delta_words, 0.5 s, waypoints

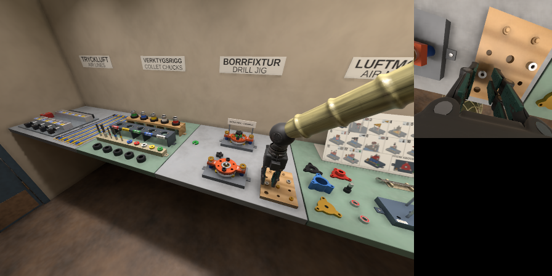R 275 484 452, 0 100 0, 94 0 -35, 31. Base. Head -2 31. Camera 536, 0 51 86, 100 0 0

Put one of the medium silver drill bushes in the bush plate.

R down 14 away 1 tipaway 0 close 9 B500500500 E501500
